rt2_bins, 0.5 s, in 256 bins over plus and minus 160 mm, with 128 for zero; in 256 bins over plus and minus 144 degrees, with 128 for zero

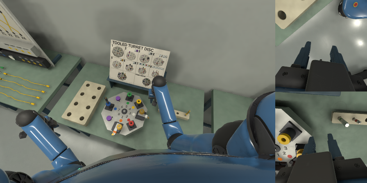R 461 -207 976, 0 0 -100, -26 -97 0, 33. L 375 425 996, 0 0 -100, -97 -25 0, 52. Base. Head -11 58. Camera 98 -14 1742, 52 -10 -85, -20 -98 0

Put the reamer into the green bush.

0 123 102 121 128 128 128 164 128 128 128 128 128 128 115 128 128 128 128 128
